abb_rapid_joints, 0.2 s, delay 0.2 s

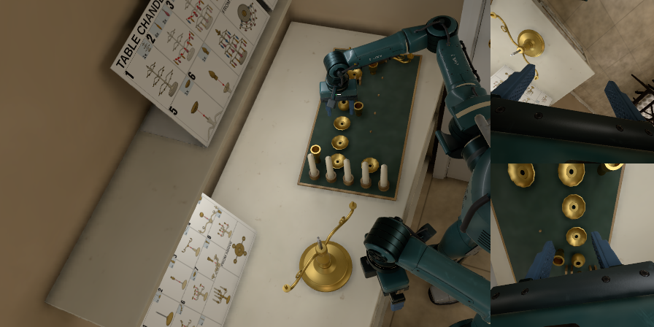R joints 107 103 -110 102 -89 86 -75, 306 -538 148, 3 10 -99, 96 -27 0, 58. L joints 153 22 -121 79 -35 102 -133, 398 122 520, 0 0 -100, 0 100 0, 110. Torso joints 437. Base. Camera 525 443 1626, 7 -52 -85, -95 22 -21
T_ROB_R: MoveAbsJ [106.5,103.3,-109.6,102.0,-88.8,85.8,-75.4], vmax, fine, tool0;
T_ROB_R: g_MoveTo 57.8;
T_ROB_L: MoveAbsJ [153.2,21.5,-120.7,79.1,-34.5,101.8,-132.9], vmax, fine, tool0;
T_ROB_L: g_MoveTo 110.0;
Set_torso [436.6];
Set_base [0.0,0.0,0.0];

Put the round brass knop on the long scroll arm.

T_ROB_R: MoveAbsJ [101.0,104.7,-112.2,90.2,-92.0,78.6,-95.9], vmax, fine, tool0;
Set_base [-0.1,0.0,0.0];
